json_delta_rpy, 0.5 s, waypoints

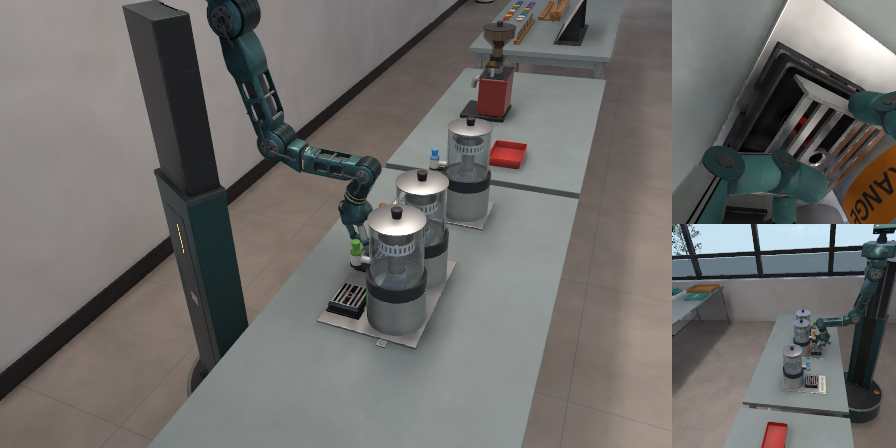R 260 -288 59, 14 -25 -96, 48 -83 29, 70, tips 0 19 124, 48 28 153, -47 27 153. Base. Camera -557 -1380 1008, 46 71 -54, 82 -57 -5

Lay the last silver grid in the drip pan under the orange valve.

{"arm": {"position": {"x": -1.2, "y": 1.9, "z": -13.0}, "rotation": {"roll": -0.4, "pitch": -0.2, "yaw": 0.5}, "grip": 0.37, "thumb": {"thumb_x": 0.0, "thumb_y": -0.1, "thumb_z": 0.1}, "index": {"index_x": -21.9, "index_y": -12.9, "index_z": -3.0}, "middle": {"middle_x": 21.6, "middle_y": -12.8, "middle_z": -3.2}}}
